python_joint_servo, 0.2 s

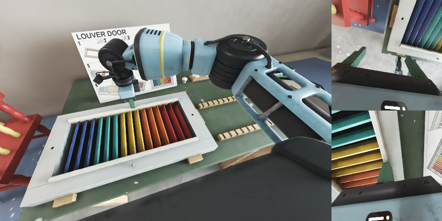R joints 126 4 -95 73 -83 87 -22, 547 26 908, 0 0 -100, 100 -1 0, 0. L joints 147 79 -88 131 112 -107 55, 340 351 1029, 0 0 -100, 0 -100 0, 110. Torso joints 363. Base. Camera 201 -21 1259, 61 -18 -77, -28 -96 0
right.servo_j([2.202, 0.077, -1.659, 1.270, -1.451, 1.524, -0.378])
right.gripper.move(0.000)
left.servo_j([2.560, 1.386, -1.544, 2.287, 1.963, -1.870, 0.964])
left.gripper.move(0.110)
torso.move(0.363)
base.move(0.000, 0.000, 0.000)

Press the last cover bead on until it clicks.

right.servo_j([2.180, 0.071, -1.673, 1.260, -1.462, 1.509, -0.383])
left.servo_j([2.559, 1.382, -1.545, 2.281, 1.961, -1.870, 0.960])
